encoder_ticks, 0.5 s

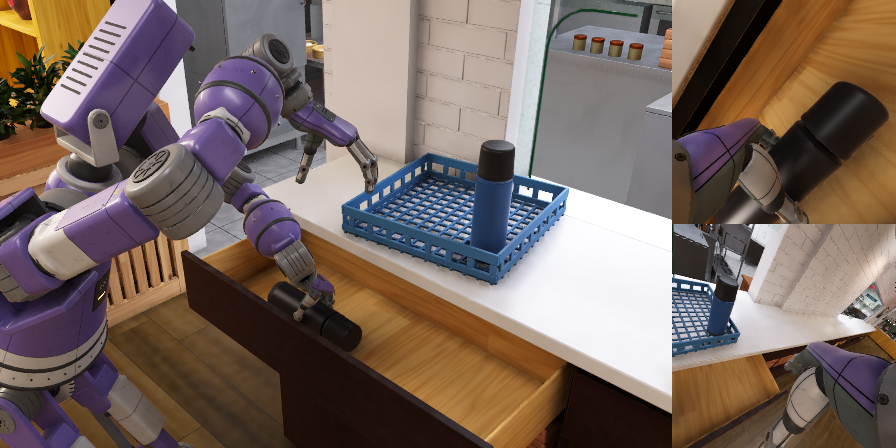R joints 141 12 -78 91 -99 100 -103, 481 56 537, 0 0 -100, 100 0 0, 96, tips 15 -12 123, 21 106 124, 4 106 125, -13 107 122. L joints 51 60 -62 111 28 -95 99, 363 343 38, -30 4 -95, -57 -81 14, 89, tips 15 5 124, 21 -99 126, 4 -99 125, -12 -98 122. Torso joints 455. Camera 663 -921 991, -16 86 -48, 98 17 -2
3649,2185,1163,3080,917,3187,874,96,15,-12,123,21,106,124,4,106,125,-13,107,122,2623,2727,1345,3309,2362,971,3179,89,15,5,124,21,-99,126,4,-99,125,-12,-98,122,455

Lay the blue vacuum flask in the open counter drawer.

3649,2185,1163,3080,917,3187,874,96,15,-12,123,21,106,124,4,106,125,-13,107,122,2658,2780,1418,3454,2415,879,3210,95,15,8,124,21,-102,125,4,-103,125,-12,-102,122,455
